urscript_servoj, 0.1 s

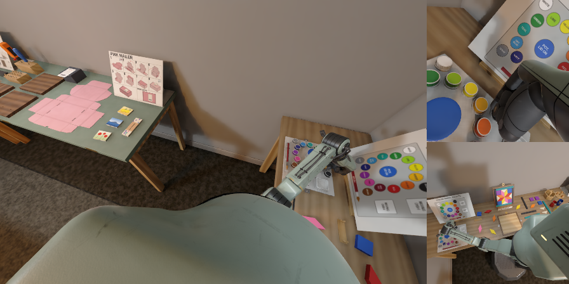R joints 21 31 81 -26 -86 43, 683 -310 47, 0 0 -100, 38 -92 0, 0, tips 28 53 96, 23 58 149, 8 53 90, -13 48 80. Torso joints 576. Base. Camera 93 35 765, 49 29 -82, 51 -86 0
servoj([0.3630, 0.5495, 1.4090, -0.4534, -1.4925, 0.7451])
rq_move(255)
set_thumb([0.028, 0.053, 0.096])
set_index([0.023, 0.058, 0.149])
set_middle([0.008, 0.053, 0.090])
set_ring([-0.013, 0.048, 0.080])
set_torso([0.576])
set_base([0.000, 0.000, 0.0000])

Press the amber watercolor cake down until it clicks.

servoj([0.3485, 0.5653, 1.3426, -0.4305, -1.4273, 0.7230])
